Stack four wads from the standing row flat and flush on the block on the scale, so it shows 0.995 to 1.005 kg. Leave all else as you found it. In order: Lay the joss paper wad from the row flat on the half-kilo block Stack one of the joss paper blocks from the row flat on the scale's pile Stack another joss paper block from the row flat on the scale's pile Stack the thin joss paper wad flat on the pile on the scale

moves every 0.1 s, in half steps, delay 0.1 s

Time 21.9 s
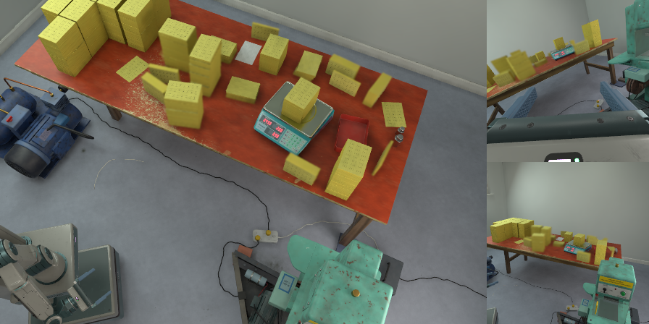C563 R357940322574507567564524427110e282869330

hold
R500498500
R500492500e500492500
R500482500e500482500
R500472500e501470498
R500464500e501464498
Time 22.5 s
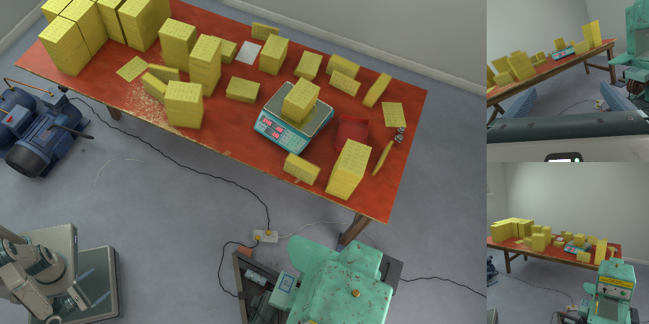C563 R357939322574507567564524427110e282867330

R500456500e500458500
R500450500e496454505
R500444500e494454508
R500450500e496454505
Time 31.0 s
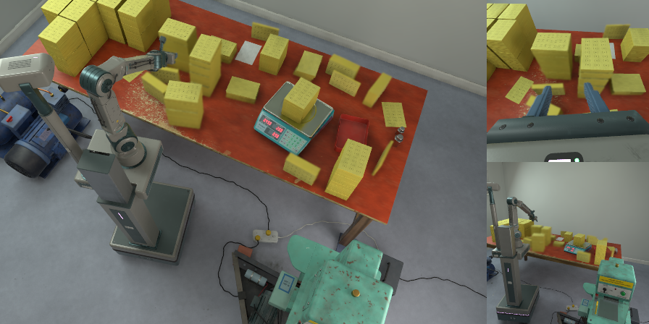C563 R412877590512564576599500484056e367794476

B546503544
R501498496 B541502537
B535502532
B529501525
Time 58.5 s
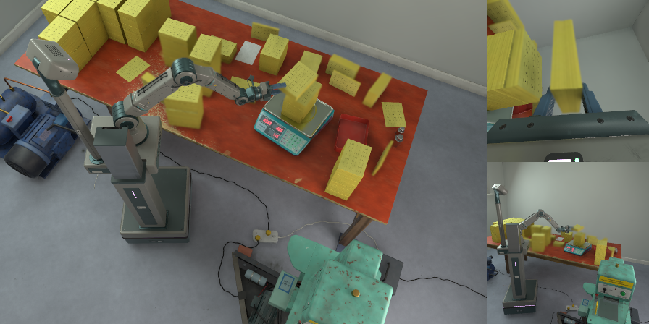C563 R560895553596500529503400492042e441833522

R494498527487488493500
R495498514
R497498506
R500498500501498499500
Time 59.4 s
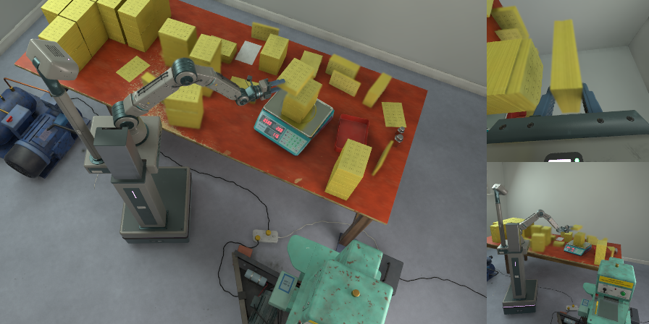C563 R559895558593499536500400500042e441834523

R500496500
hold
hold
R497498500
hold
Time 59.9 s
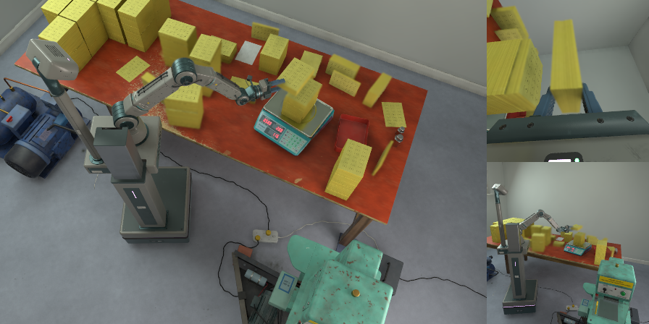C563 R559895558593499536500400499042e441834523

hold
R514512485
R530530471500498500500
R543552458
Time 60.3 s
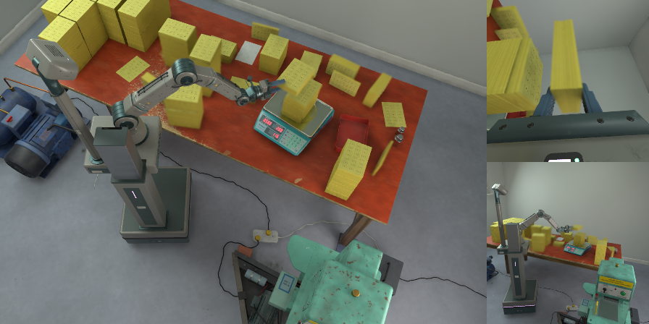C563 R560896556593499536500400499042e442834523

R543562458
R532564469
R519556480
R508540491
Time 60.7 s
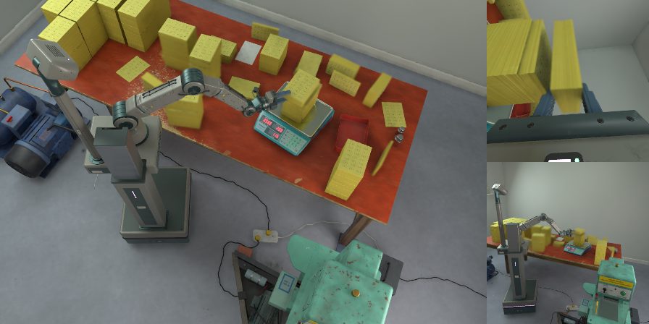C563 R568908549593500537500400500042e450845519

R501526496500500500523
R500512500
hold
hold
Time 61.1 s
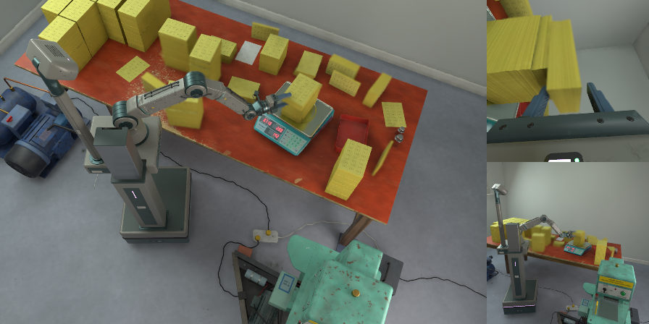C563 R568913548593500537500400500065e452850518

hold
hold
hold
hold
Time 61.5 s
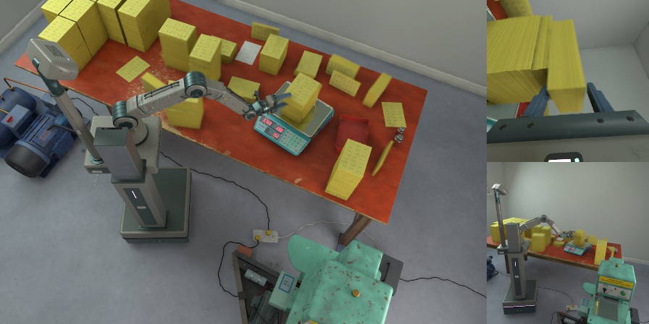C563 R568913549593500537500400500065e452850518

R497500497
R488500483
R479500469
R478500462
R482500467
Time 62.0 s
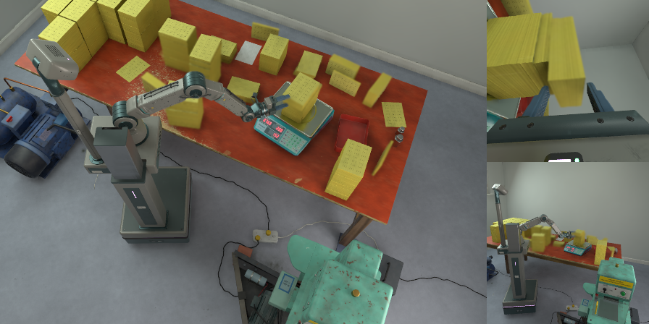C563 R565913545593500537500400500065e452848517

R499492472
R518480475
R531474479
R531478482
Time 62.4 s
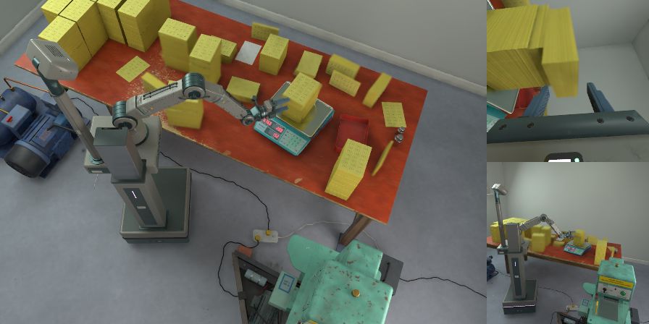C563 R566911539593500537500400499065e451846514

R520486491
R510494501
R513498521
R521500533
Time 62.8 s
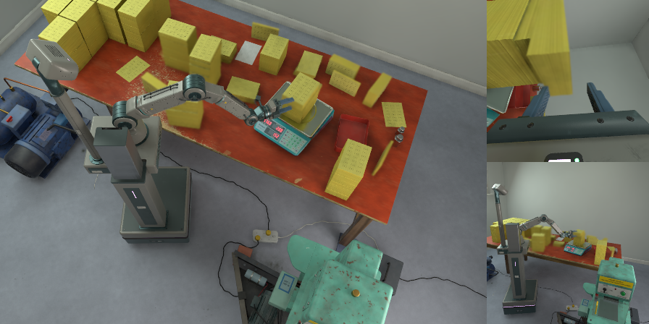C563 R570909538593500537500400499065e452847512

R524500539
R521500533
R516500526
R512500519
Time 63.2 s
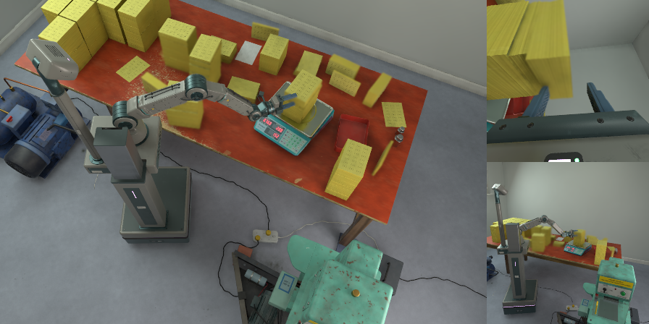C563 R575909545593500537500400500065e453851515

hold
R499496501
R486486489
R471472484
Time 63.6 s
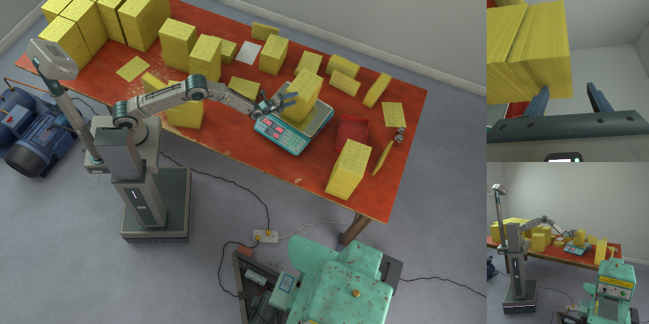C563 R576909546593500537500400500065e454852517

R453450500
R443432526
R442424550
R448428561
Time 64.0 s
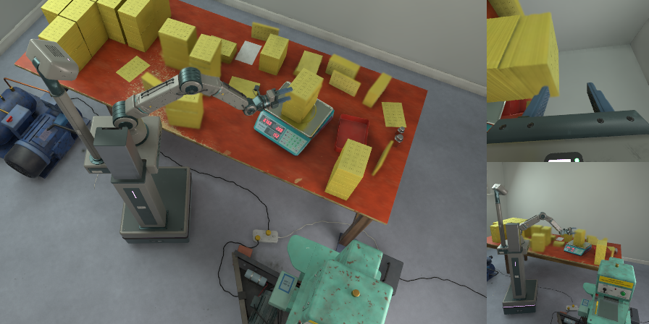C563 R566898548593500537500400500065e448841516

R461442556
R472458545
R487478523
R495492509
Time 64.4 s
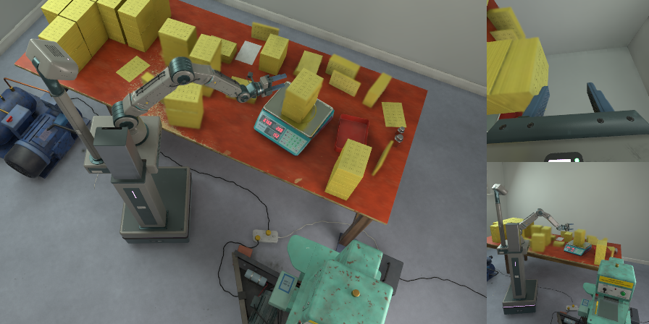C563 R559887558593500537500400500065e439830521

hold
R500500500
hold
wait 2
R501500499
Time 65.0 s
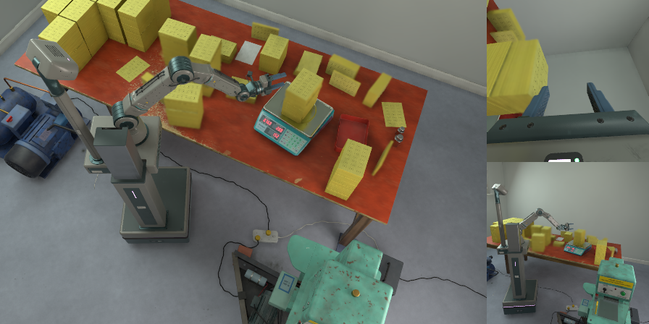C563 R559887559593500537500400500065e438829521

hold
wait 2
E502501
E519510
E549527
